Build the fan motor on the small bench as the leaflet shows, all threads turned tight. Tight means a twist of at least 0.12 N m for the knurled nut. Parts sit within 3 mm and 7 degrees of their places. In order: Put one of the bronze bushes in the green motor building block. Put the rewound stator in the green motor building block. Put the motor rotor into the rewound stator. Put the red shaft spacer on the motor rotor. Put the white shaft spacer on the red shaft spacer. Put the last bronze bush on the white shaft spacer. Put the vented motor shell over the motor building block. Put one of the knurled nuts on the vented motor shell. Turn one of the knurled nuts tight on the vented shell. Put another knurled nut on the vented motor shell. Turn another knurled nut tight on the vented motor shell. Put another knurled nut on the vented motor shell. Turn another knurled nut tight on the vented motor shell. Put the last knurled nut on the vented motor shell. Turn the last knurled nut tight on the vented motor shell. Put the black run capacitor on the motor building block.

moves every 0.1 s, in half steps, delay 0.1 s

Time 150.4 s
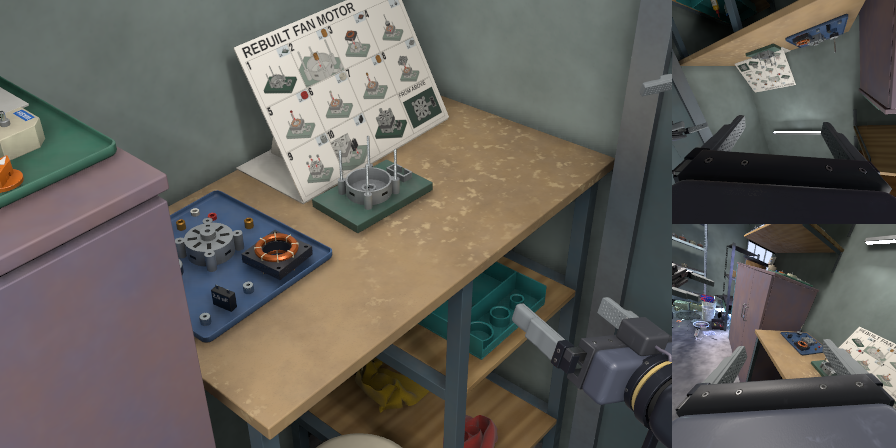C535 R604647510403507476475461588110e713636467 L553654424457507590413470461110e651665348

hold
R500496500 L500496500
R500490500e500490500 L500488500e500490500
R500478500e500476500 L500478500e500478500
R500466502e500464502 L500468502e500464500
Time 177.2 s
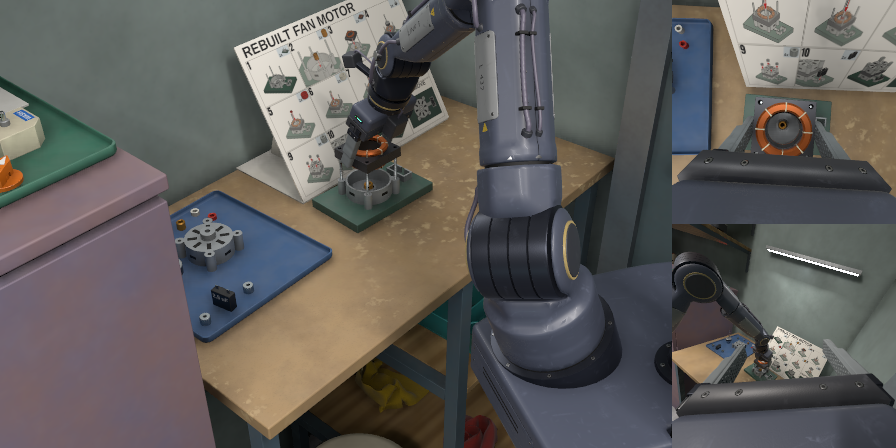C535 R604594543405507531526461588110e673582447 L502692572473591530574500568082e547588501

L503506496
L502506498
L500506498
L500506498
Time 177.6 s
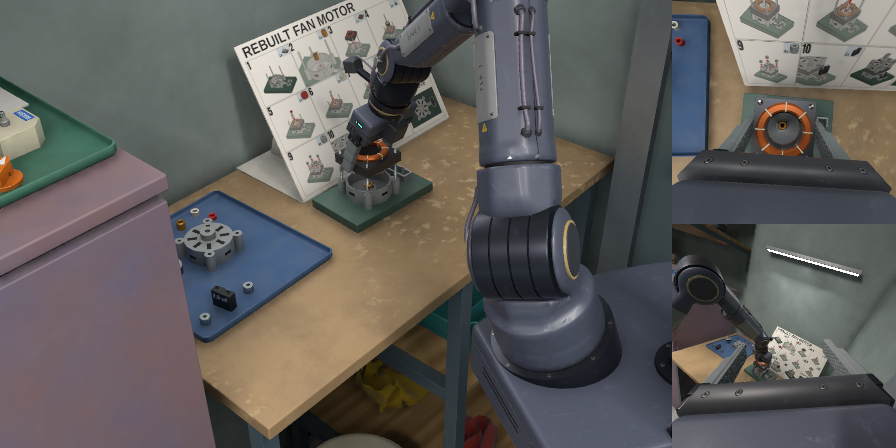C535 R604594543405507531526461588110e673582447 L502694572473591530574500568082e547589502

L501506496
L501506496
L501506496
L500506498
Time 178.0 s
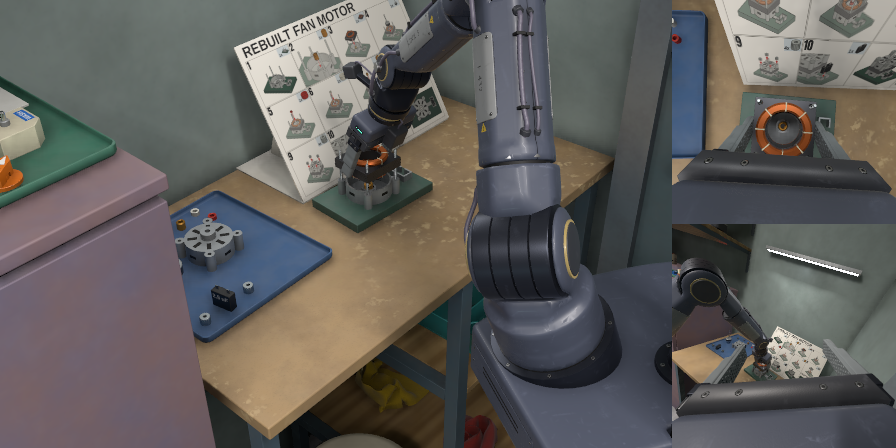C535 R604594543405507531526461588110e673582447 L502696572473591530574500568082e546590503

L502506498
L500506498
L501506496
L501506496
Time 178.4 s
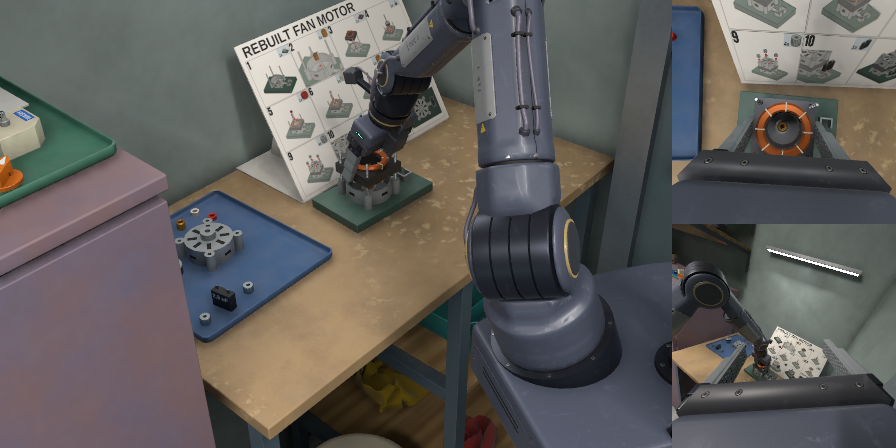C535 R604594543405507531526461588110e673582447 L502699572473591530574500568082e546591505

L500506498
L500506498
L500506498
L503506496
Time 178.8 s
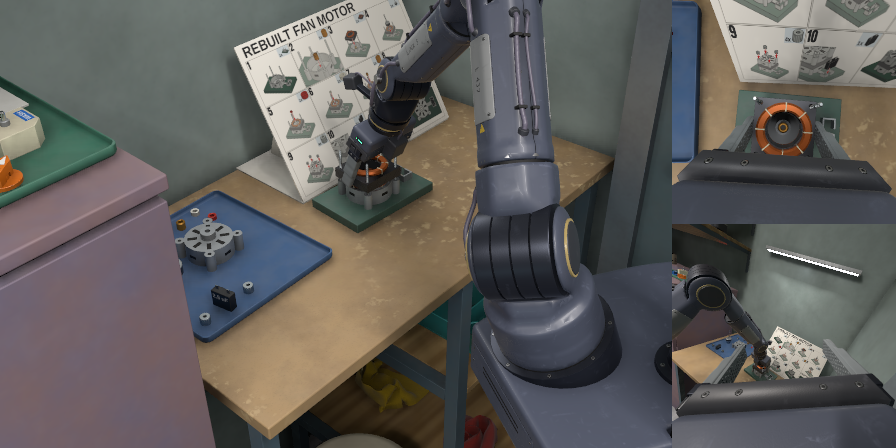C535 R604594543405507531526461588110e673582447 L502701572473591530573500568082e546592506

L502506498
L500504498
L500500498
L500500498
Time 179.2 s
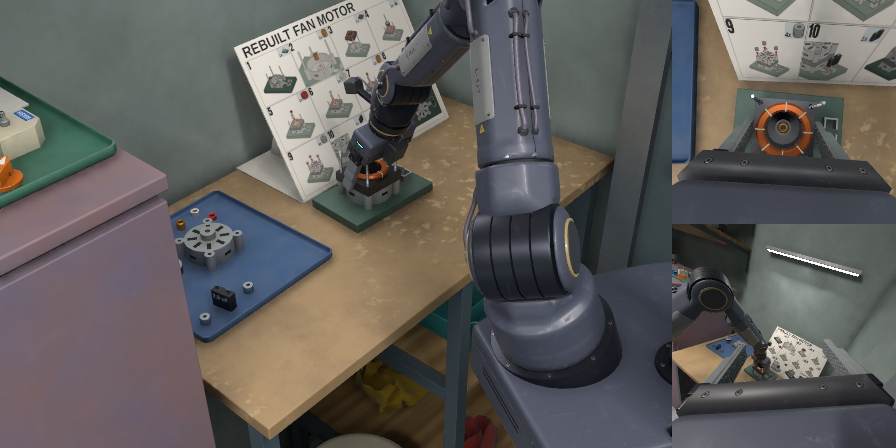C535 R604594543405507531526461588110e673582447 L502703572473591530573500568082e546593507

hold
hold
L500494498
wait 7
L500498498500500500512
hold
hold
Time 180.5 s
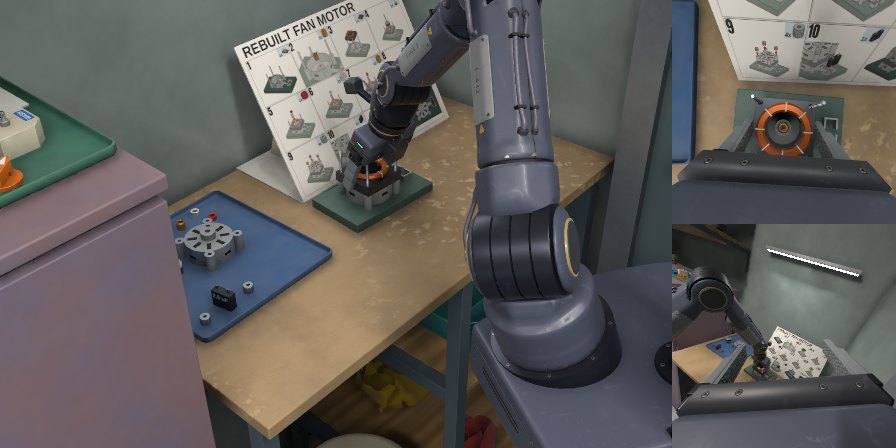C535 R604594543405507531526461588110e673582447 L502703572472591530573500568082e546593507

hold
hold
hold
L501498496
L500484498
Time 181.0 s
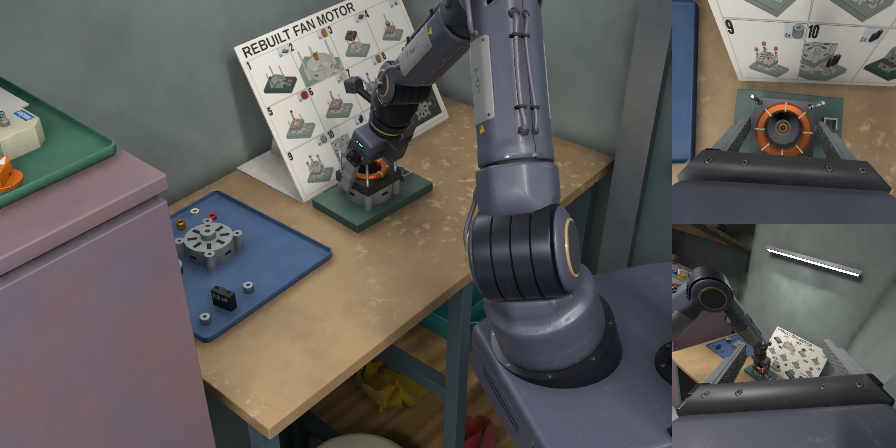C535 R604594543405507531526461588110e673582447 L502703572472591530574500568094e546593507

L500466498
L500444498
L499432496
L487438490
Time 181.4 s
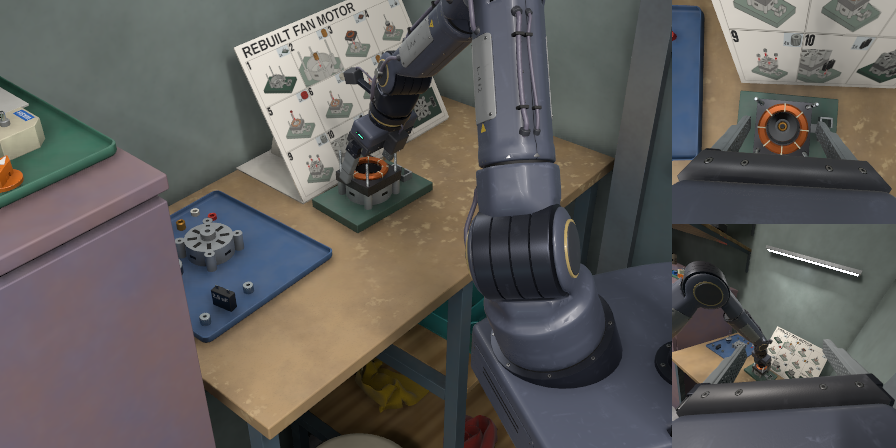C535 R604594543405507531526461588110e673582447 L502697572473591530574500568094e546590504

L475456478500498500460
L452478460502494500460
L434492443502492500460
L420500432500492502500
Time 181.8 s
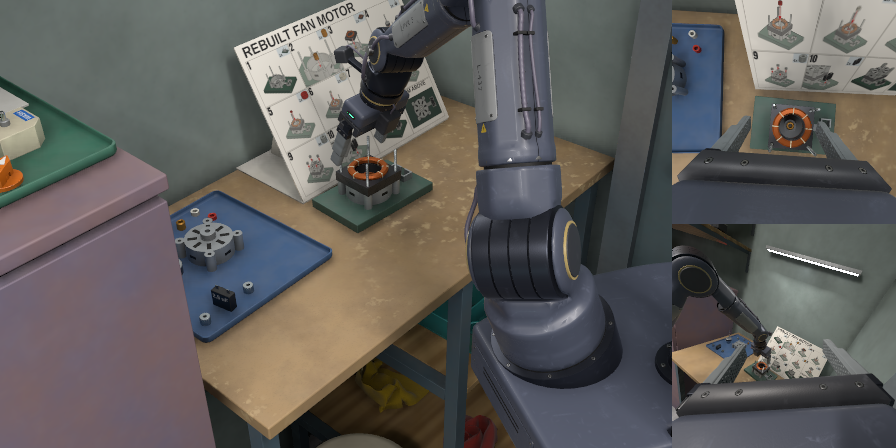C535 R604594543405507531526461588110e673582447 L497688568472591530572500569094e544585497

L414506429500492502500
L416510430502490502460
L417512428502490500460
L417512428500490500468
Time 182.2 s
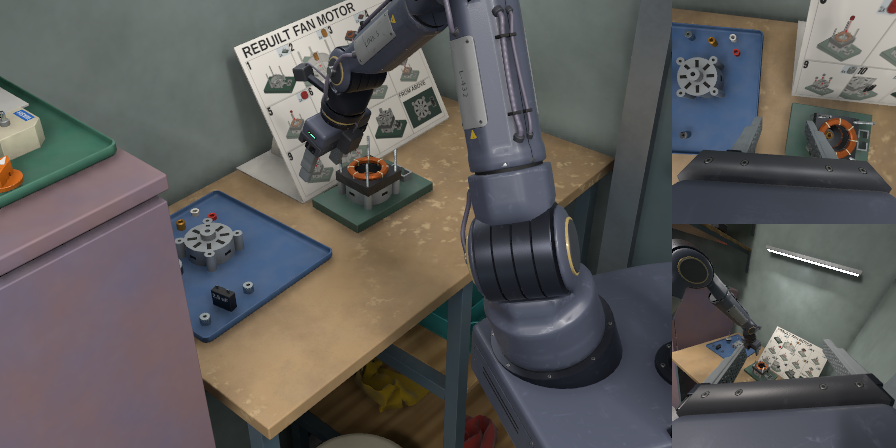C535 R604594543405507531526461588110e673582447 L480689554469591529568500573054e534583491

L415512427500492500500
L417512428500492502500
L417510428502490502500
L418510430502490502500
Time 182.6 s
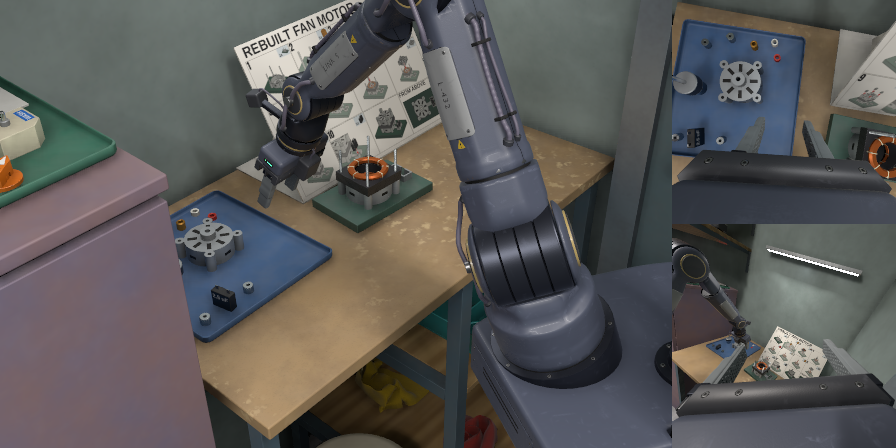C535 R604594543405507531526461588110e673582447 L463692540467591527563500577054e522583485

L417510428500490500500
L415508427500490500500
L416506430500492502500
L420502432502492502500
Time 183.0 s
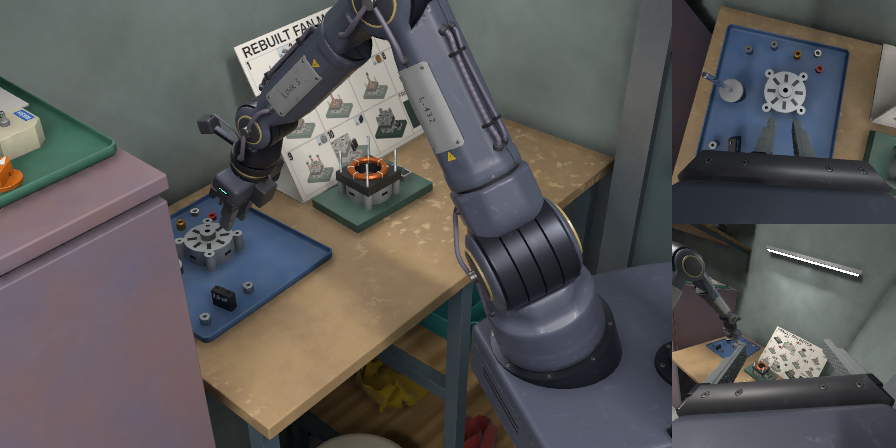C535 R604594543405507531526461588110e673582447 L446694525465590525558500582022e511585479

L427498437502492502500
L442498448
L463498466500496500500
L483498483
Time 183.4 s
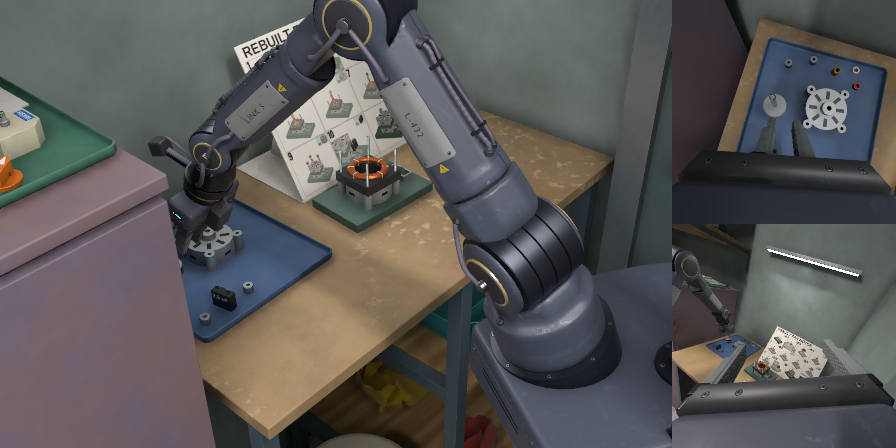C535 R604594542405507531526461588110e673582447 L431694513463590524554500584022e503588473

hold
L502498500
hold
hold
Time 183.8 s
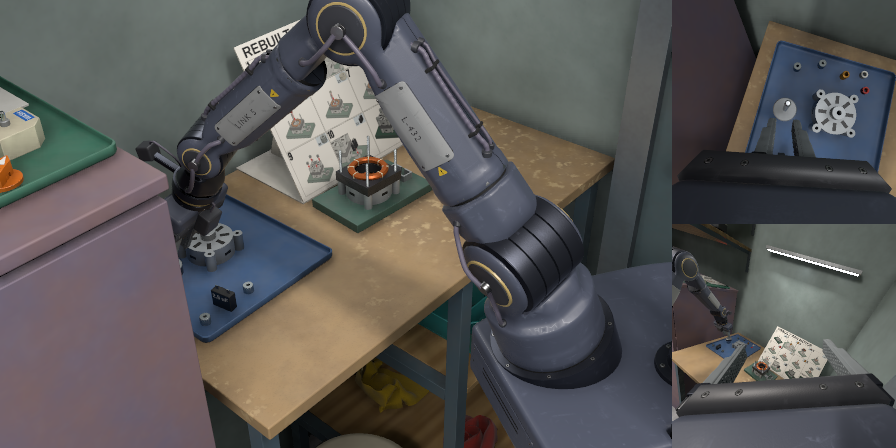C535 R604594543405507531526461588110e673582447 L428694511463590523553500585022e502588472

hold
hold
L504498501
hold
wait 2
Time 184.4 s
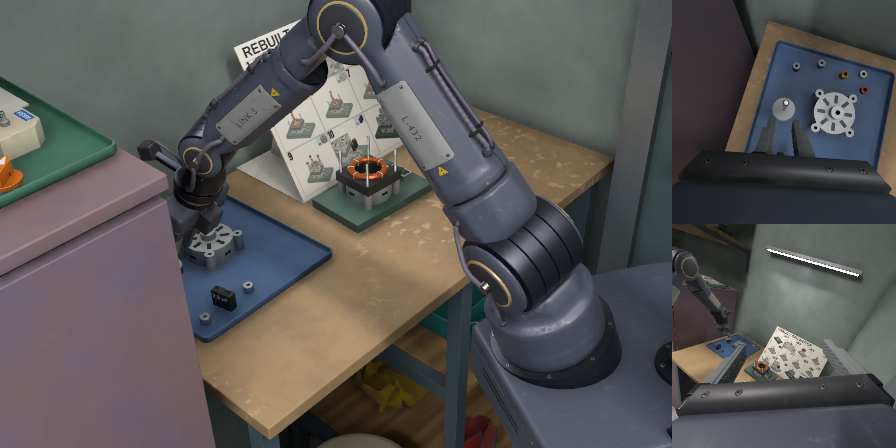C535 R604594543405507531526461588110e673582447 L428694511463590523553500585022e502588473

L491510507
L480522513
L473524518
L469518517
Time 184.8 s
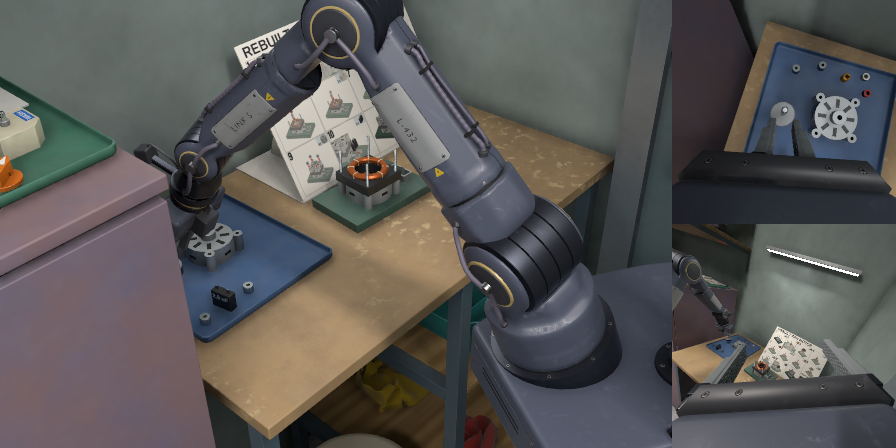C535 R604594543405507531526461588110e673582447 L426697513463590523553500585022e500590474

L473510516
L480506511
L489502506
hold
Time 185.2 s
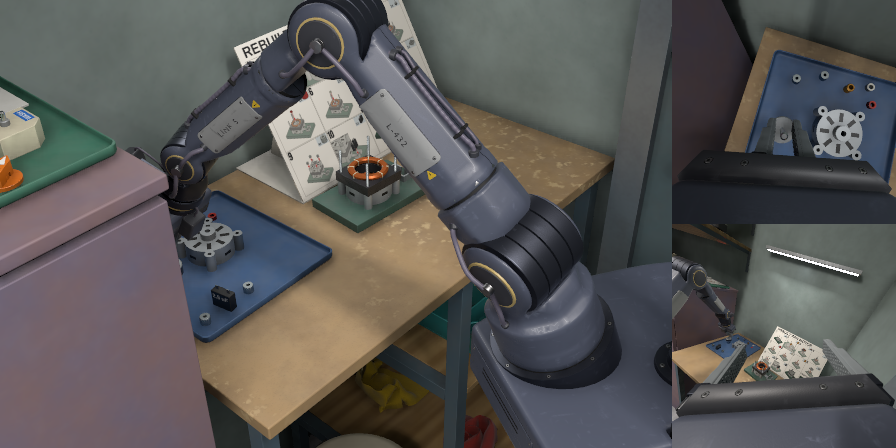C535 R604594543405507531526461588110e673582447 L420700516463590523553500585022e496595478

hold
L502498498500500502478
hold
L502498498500500500500
hold
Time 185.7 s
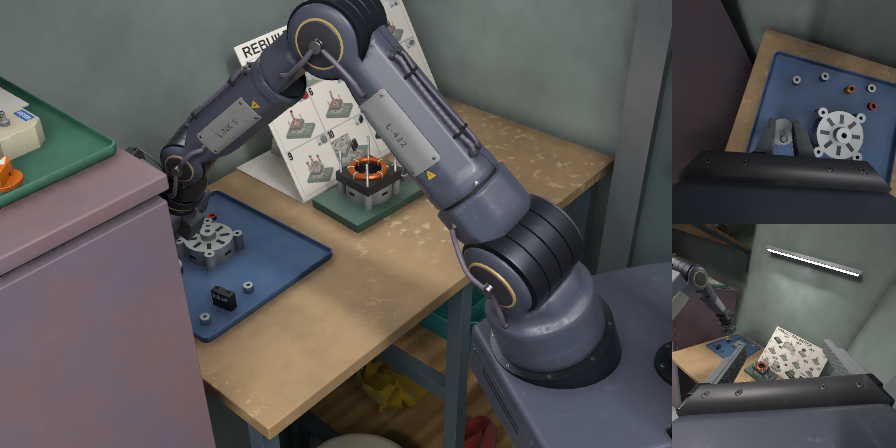C535 R604594543405507531526461588110e673582447 L420700516462590523553500585022e495595478

hold
hold
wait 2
L502478500
L504458503
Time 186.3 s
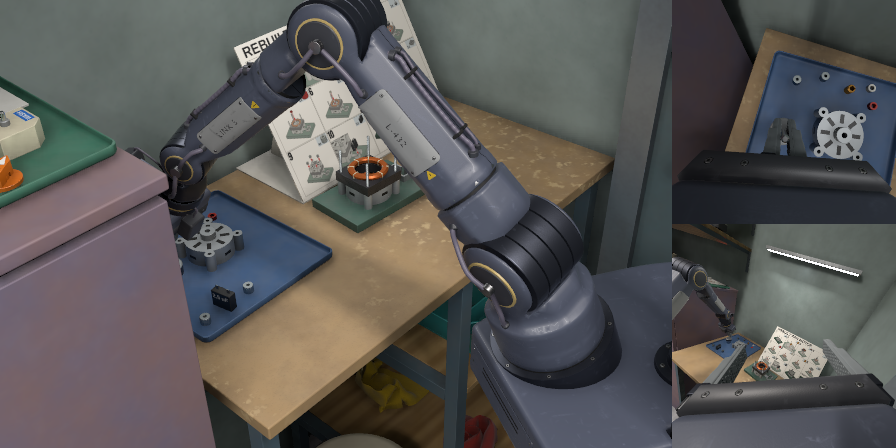C535 R604594543405507531526461588110e673582447 L420700516463590523553500585008e495595478

L522446514500506500500
L546446528502514500500
L572458542500518500500
L591468553500520500500
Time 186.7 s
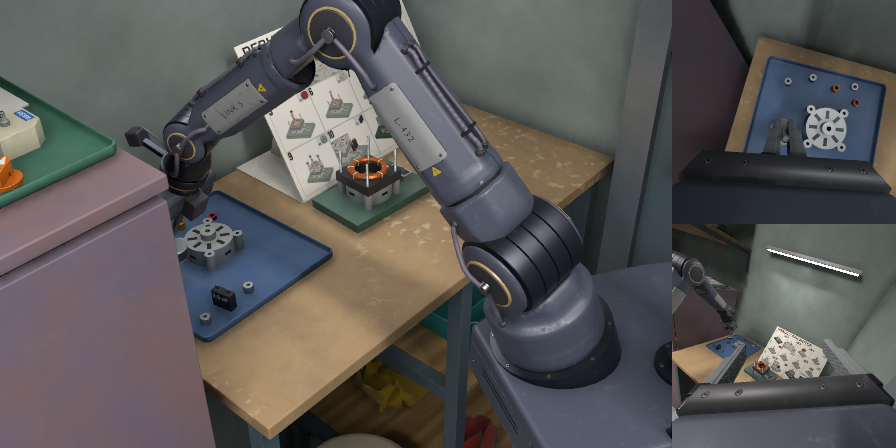C535 R604594543405507531526461588110e673582447 L424691519464590525557500582008e500590476

L600476561500522500500
L600480561500524500500
L599482563500524500500
L598480560500524500500
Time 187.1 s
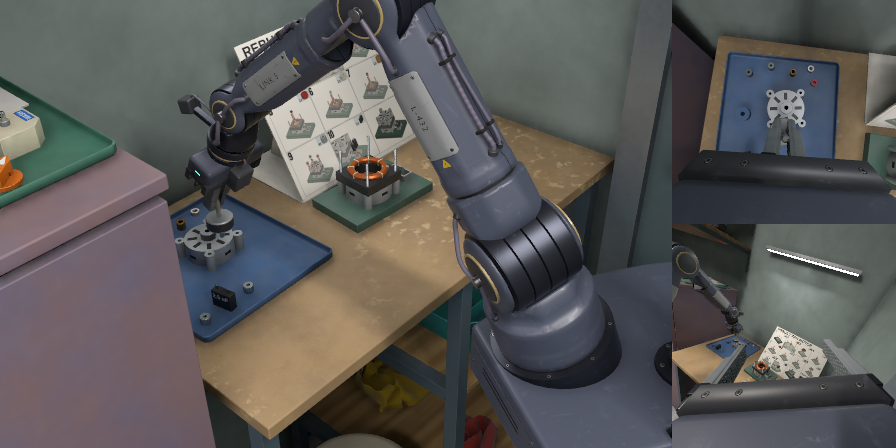C535 R604594543405507531526461588110e673582447 L444686531468590530569500573008e509584475

L599478563500524500500
L599478565500524500500e537488510
L597476566500522500500e536490514
L595476566500522500500e532492513
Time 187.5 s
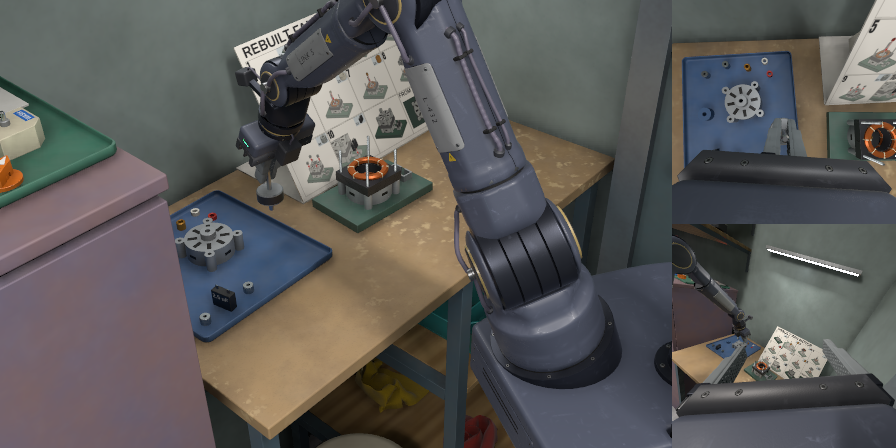C535 R604594543405507531526461588110e673582447 L463683545473590535580501560008e517581476

L593474566502524500500e528494513
L594474568502524498500e526498516
L594474568500524498500
L590478567500522500500
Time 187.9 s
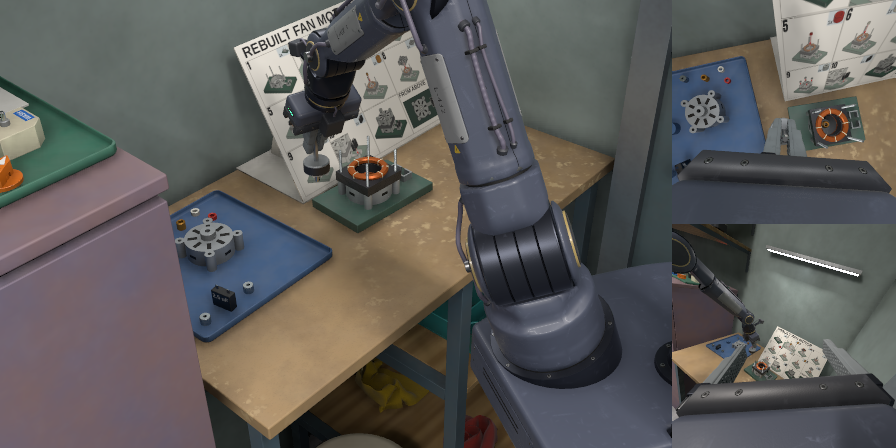C535 R604594543405507531526461588110e673582447 L483678559479590539589500546008e523580479

L585488562500522500500
L573500552500518500500
L544516531500512500500
L518524513502506500500
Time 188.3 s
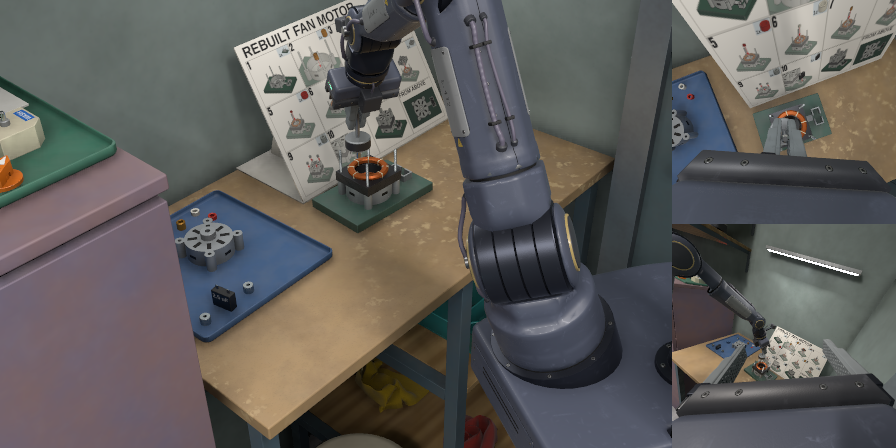C535 R604594543405507531526461588110e673582447 L500676572486590541595500532008e528581485

L504520501
hold
hold
hold
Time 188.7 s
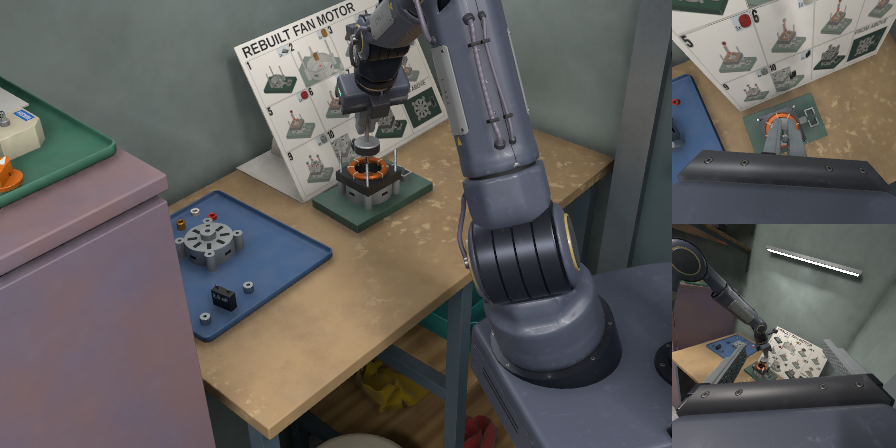C535 R604594543405507531526461588110e673582447 L502680574487590542595500530008e528582487

hold
hold
L498496498
hold
L499496496
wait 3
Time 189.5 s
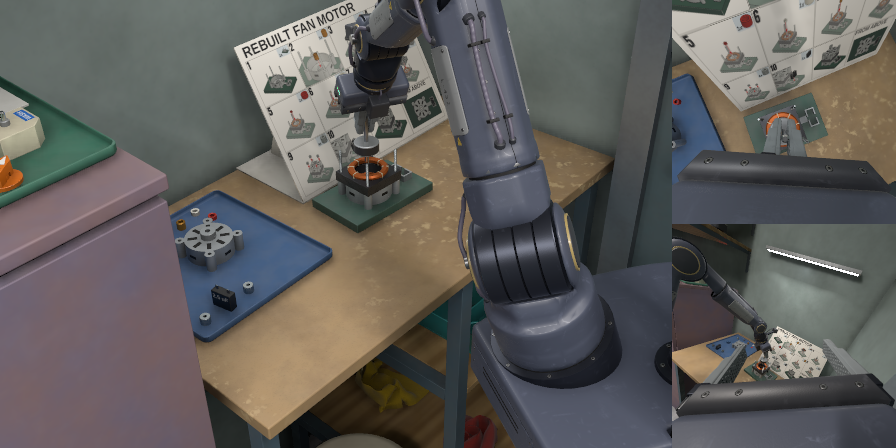C535 R604594543405507531526461588110e673582447 L502680573487590542595500530008e528582487

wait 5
L502500498
L502502498
L502504498
L503502496
L503504496
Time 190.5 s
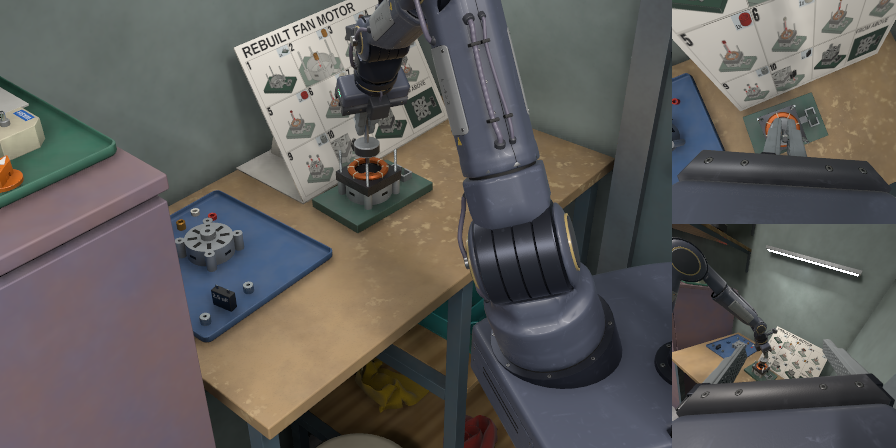C535 R604594543405507531526461588110e673582447 L502681574487590542595500530008e528582488

L502506498
L500510498
L500510498
L501510496
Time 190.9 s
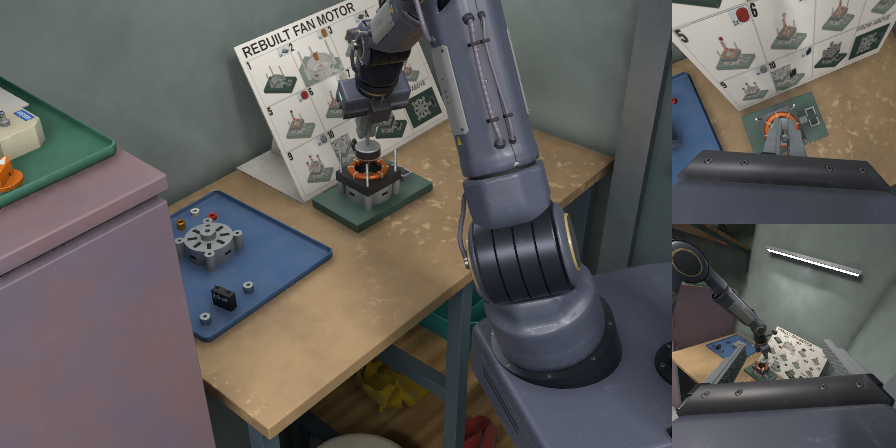C535 R604594543405507531526461588110e673582447 L503682574487590542595500530008e528583489

L500508498
L500508498
L500508498
L501510496
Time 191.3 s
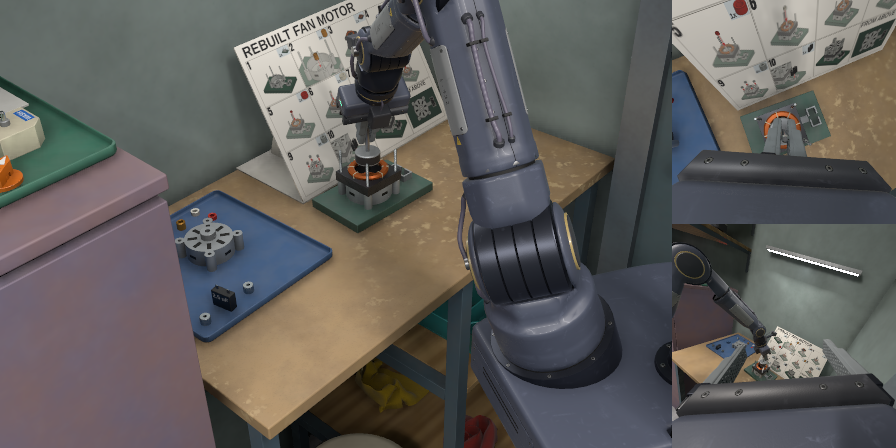C535 R604594543405507531526461588110e673582447 L502685574487590542595500530008e528584490

L500508498
L500508498
L500508498
L501508496
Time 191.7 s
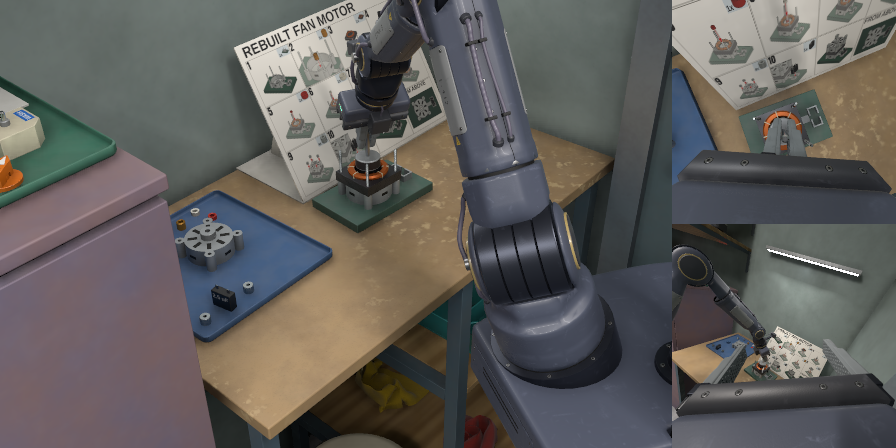C535 R604594543405507531526461588110e673582447 L502687574487590542595500530008e528584491

L500508498
L502508498
L500508498
L500508498
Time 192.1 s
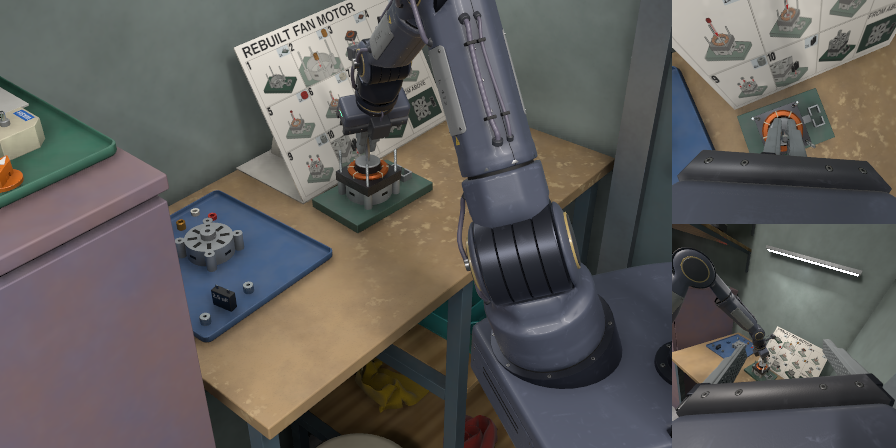C535 R604594543405507531526461588110e673582447 L502690573487590542595500530008e527585493

L500510498
L502510498
L501510496
L501508496
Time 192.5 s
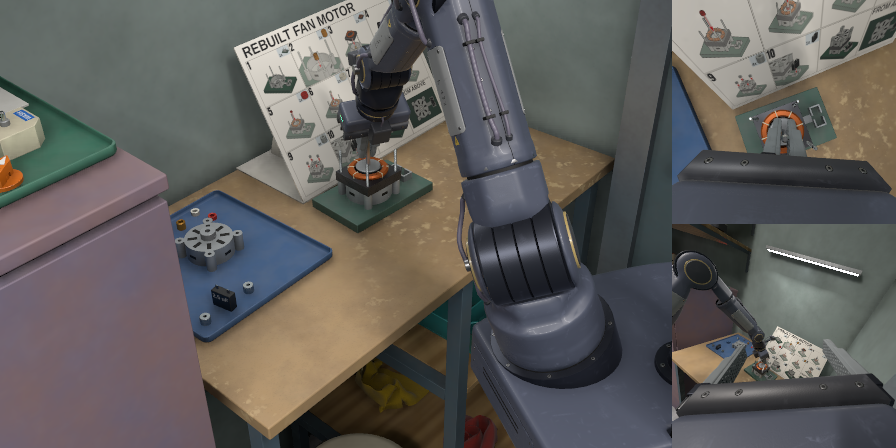C535 R604594543405507531526461588110e673582447 L503692574487590542595500530008e527586494

L500508498
L500508498
L500508498
hold
